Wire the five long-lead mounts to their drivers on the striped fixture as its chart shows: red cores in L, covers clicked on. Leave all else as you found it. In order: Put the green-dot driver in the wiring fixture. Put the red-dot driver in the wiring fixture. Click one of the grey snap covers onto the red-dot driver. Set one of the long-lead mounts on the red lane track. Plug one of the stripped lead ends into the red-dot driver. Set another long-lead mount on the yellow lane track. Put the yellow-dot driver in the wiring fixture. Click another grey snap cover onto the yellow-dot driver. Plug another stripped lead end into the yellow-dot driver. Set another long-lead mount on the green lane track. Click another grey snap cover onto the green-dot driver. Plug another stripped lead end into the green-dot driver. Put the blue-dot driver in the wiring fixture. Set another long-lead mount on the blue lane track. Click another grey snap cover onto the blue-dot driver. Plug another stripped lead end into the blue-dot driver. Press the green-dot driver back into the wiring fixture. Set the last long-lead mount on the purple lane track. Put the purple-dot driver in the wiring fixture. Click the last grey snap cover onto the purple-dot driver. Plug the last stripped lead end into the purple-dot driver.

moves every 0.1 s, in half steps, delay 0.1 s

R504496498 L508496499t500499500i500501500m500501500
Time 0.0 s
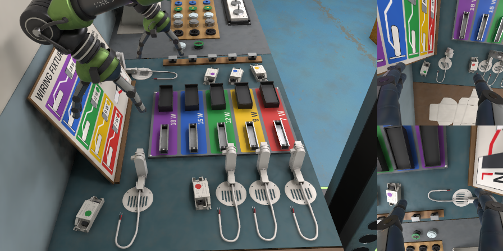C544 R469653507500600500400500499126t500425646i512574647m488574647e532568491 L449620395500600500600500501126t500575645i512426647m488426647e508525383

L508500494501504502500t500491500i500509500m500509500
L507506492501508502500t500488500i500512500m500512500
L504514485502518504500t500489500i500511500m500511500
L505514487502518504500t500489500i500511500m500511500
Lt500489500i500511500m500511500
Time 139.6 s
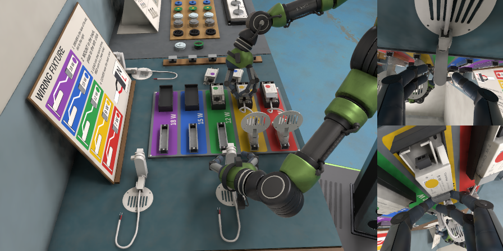C544 R538672469507578438596478483012t500483645i512525646m488498638e630592513 L522668396500550587400500499045t500531646i512469647m488469647e594589392

R503524503 L503508512t500494500i500505500m500505500
R505526502 Lt500494500i500505500m500505500
Rt500527485i500468490 L499500503t500494500i500505500m500505500
R506516504 Lt500494500i500505500m500505500
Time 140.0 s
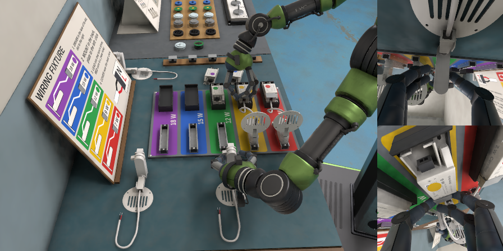C544 R538673468506577437596478483012t500485644i512527646m488500638e629591513 L523670398499550587400500499033t500524646i512475647m488474647e593589392

R508508503 Lt500500499i500505500m500505500
R510504502 Li500505500m500505500
R510502502 Li500505500m500505500
R510502502 Li500505500m500505500
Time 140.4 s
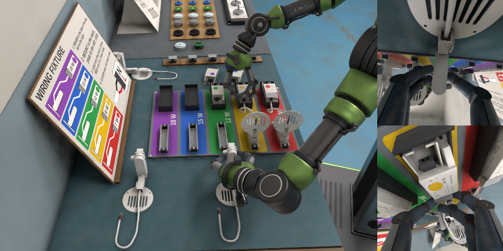C544 R537673469507578437596478483011t500486643i512528647m488501638e629591513 L522671399499550587400500499025t500522645i512480647m488480647e593589392

L503494501i500499500m500506500
L502484499t500495499i500504499m500504499
L499474498499498503500t500483494i500512495m500512495
L494468505494494511500t500472487i500521491m500520490
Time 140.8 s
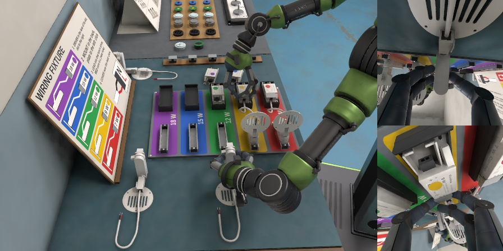C544 R538673469507578437596478483011t500486644i512528648m488501638e629591513 L522670399499550587400500499024t500523645i512482647m488483647e594589393

L484468514490486522500t500470485i500523490m500523489
L471476528480476538500i500524490m500524489
L460488542472466550500
L453496552460458553500t500473487i500524489
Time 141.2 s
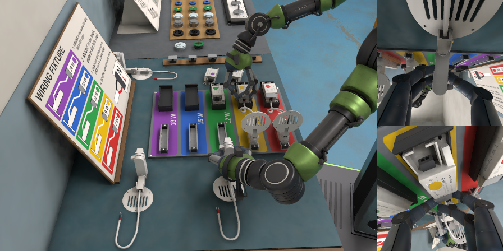C544 R538673469507578437596478483011t500486644i512528648m488500638e629591513 L519666400488554583401489493019t500520644i512483646m488484646e602592400

L451500553452454550500
L455498551441454540500
L460496547434458528500
L467490543426464512500
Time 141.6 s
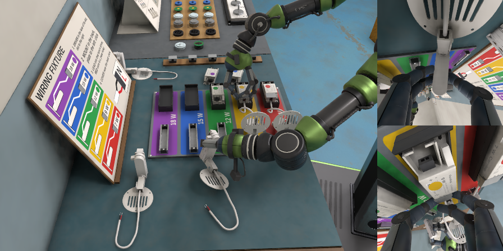C544 R538673469507578437596478483011t500486644i512528648m488500638e629591513 L509666408454565560412458478019t500520644i512483646m488484646e618594412

L472484541423468500500
L484476542418472489500
L496472544418476480500
L510464546420480473500
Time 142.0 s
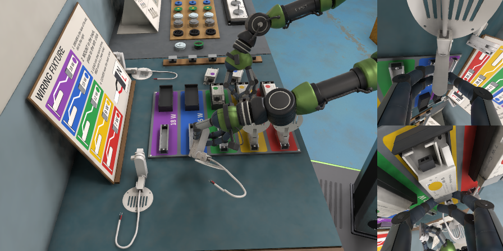C544 R538673469507578437596478483011t500486644i512528648m488500638e629591513 L503664414443581518418446483019t500520644i512483646m488484646e628594413

L525462546424482462500
L542462545431484450500
L558462542441486439500
L569466537454492433500
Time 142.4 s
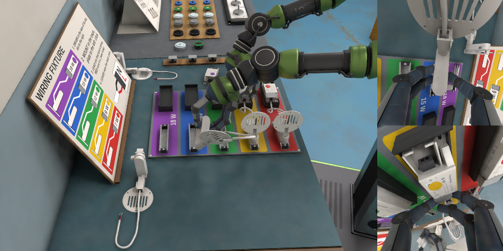C544 R538673469507578437596478484011t500486644i512528648m488501638e629591513 L506659420460588473410458496019t500520644i512483646m488484646e624594411

L572472529465498432500
L558480517478500446500
L539486509488500464500
L521492502
